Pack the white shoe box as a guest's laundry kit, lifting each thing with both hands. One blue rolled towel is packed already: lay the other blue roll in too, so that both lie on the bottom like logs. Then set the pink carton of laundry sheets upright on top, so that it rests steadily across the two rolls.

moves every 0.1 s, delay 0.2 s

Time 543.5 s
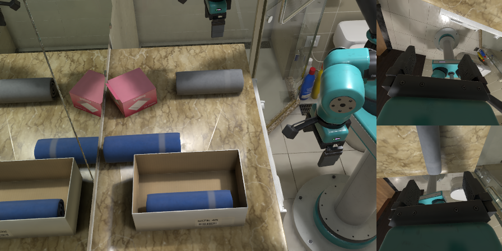C552 R519707516500600500485500599094 L578701390500600500484500599094

hold
R496503493
R491507483499501502500
R485513471499502503500
R481516463499502503500
R478519457498502503500
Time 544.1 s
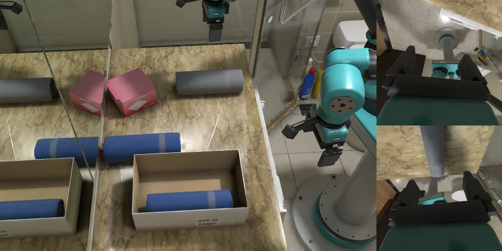C552 R517709511498600499486501599094 L579701390500600500484500599094

R479519456497502504500
R479520454497502504500
R479520453498502504500
R479521455498502504500
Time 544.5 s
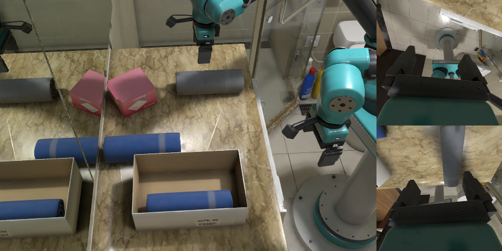C552 R508717492493600496489503599094 L578701390500600500484500599094

R480521453497502504500
R480521453497502504500
R481521453497502504500
R482522454497502503500
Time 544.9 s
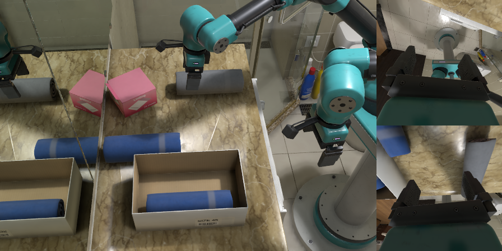C552 R499726472488599493492506599094 L578701390500600500484500599094

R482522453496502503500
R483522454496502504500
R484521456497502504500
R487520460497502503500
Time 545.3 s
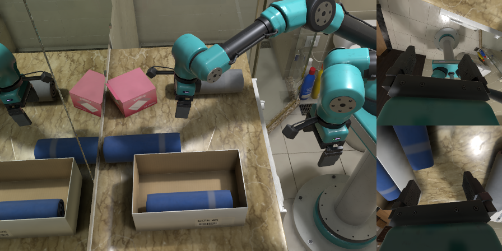C552 R491735452483598489494510599094 L578701390500600500484500599094

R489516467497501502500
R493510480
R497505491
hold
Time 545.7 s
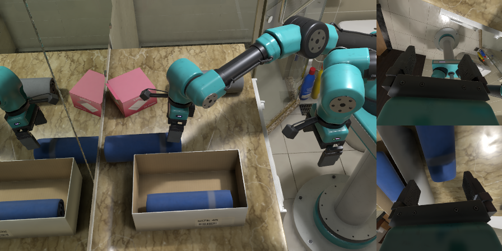C552 R486743436480597486496514599094 L578701390500600500484500599094

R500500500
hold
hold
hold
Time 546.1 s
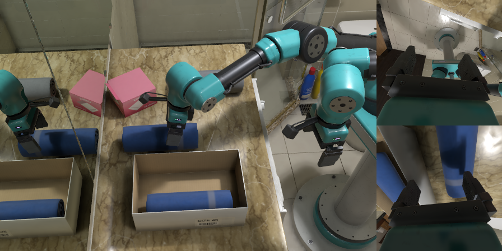C552 R485743435479597485496514599094 L578701390500600500484500599094

hold
R500503507504500500500
R500506513508500499500
R500510517509499498500
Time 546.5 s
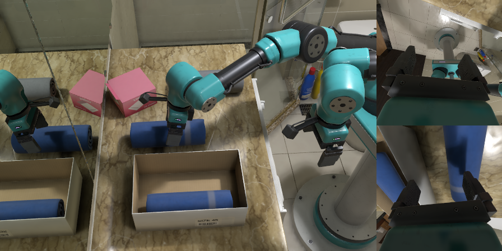C552 R485743435479597486496514599094 L578701390500600500484500599094

R499514517510499498500
R498517514508499499500
R497520508504499499500
R496522504
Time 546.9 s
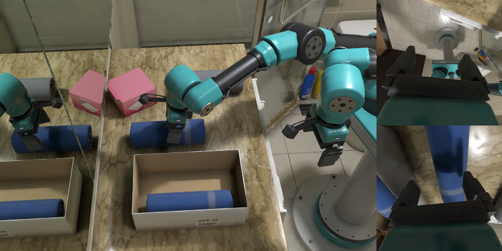C552 R485748442482598499495500600094 L578701390500600500484500599094

R496523501501500500500
R496528499
R494532497
R494530497
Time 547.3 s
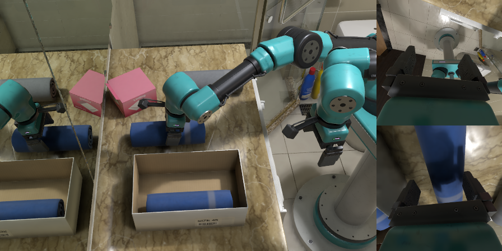C552 R484754445482598506495493600094 L578701390500600500484500599094

R496516499
R498510500498500500468
hold
R500507500
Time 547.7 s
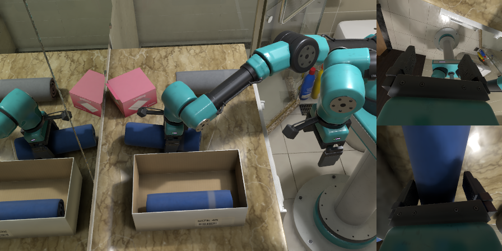C552 R482763444481598503495496600094 L579701390500600500484500599094

hold
hold
hold
hold
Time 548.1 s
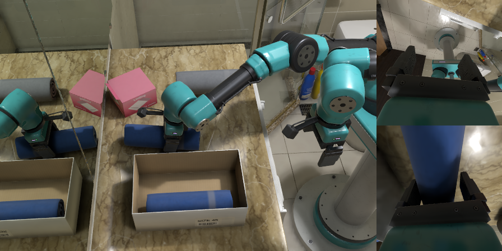C552 R482764444482598501495498600081 L579701390500600500484500599094

R500505500
hold
hold
hold
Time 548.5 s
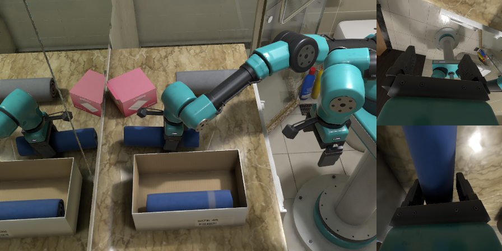C552 R482764444482598502494497600067 L578701390500600500484500599094

R506504502500499499500
R513504504500498500495
R520504506500497500500
R525504507500495499500
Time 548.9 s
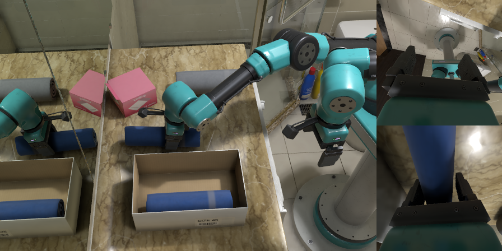C552 R484764444482598501493497600066 L579701390500600500484500599094

R531504509500494499500
R535504511500494499500
R537504511500494499500
R536504511500494499500
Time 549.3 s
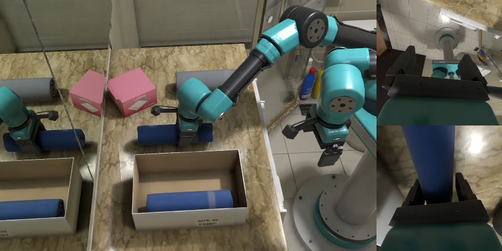C552 R495764448481598500486497599065 L578701390500600500484500599094

R533504510500494499500
R530504508501494499500
R524504506501495499500
R517504504500497499525
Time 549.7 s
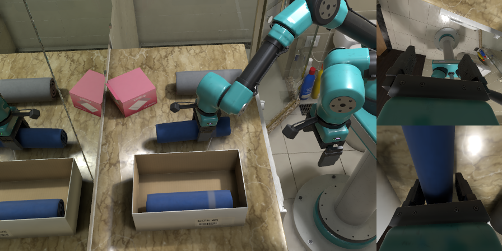C552 R509764452481598498478498597065 L578701390500600500484500599094

R510504503
hold
hold
hold
